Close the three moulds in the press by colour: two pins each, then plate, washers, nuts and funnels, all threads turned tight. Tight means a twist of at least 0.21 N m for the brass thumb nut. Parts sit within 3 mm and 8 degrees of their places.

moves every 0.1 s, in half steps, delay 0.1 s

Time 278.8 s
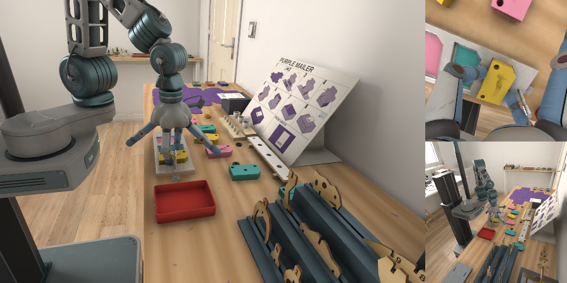C527 R475590399500600500487500401052t500465658i628500634m500536659r372500634e425476419

R502450500500496500500t500481500i498500503m500519499r502500502
R509430504500480500500t500480500i497500503m500519499r503500503
R522422510500460500500t500486500i497500503r503500503
R540440519500440500500e500502508
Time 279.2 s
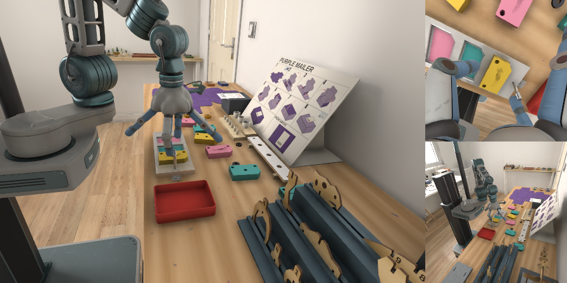C527 R476576400500600500501500400091t500445658i626500636m500555658r374500636e417475422

R558464523500424500500
R559484529500418502500i499500501r501500501
R560492527500418500500
R558498525500420500500
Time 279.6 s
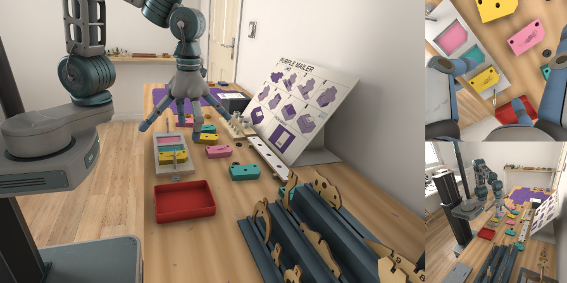C527 R487571405500600500548500413095t500443658i625500637m500557658r375500638e422476421

R554502526500420500500
R554506526500418498500
R556512526500418498500
R554522526500420498500
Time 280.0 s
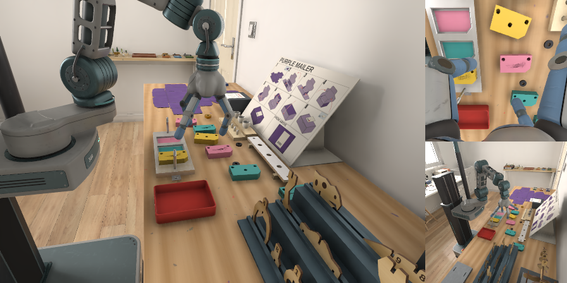C527 R500572411500600500593500462095t500443658i624500638m500557658r376500638e434478420

R551532523500422500500
R538542519502428500500
R527550511502438500500
R513550506500456498500e527516505
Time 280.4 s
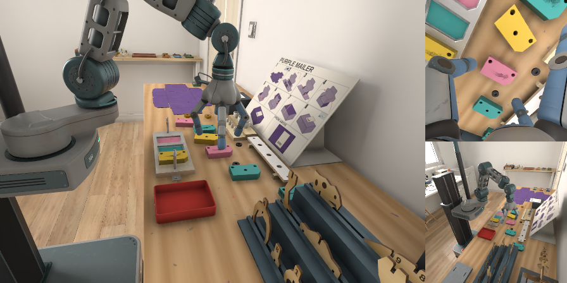C527 R508579415499600500600500508095t500443658i624500638m500557658r376500638e443481419

R505542503500474498500
R498522502500488498500
R500508498
hold
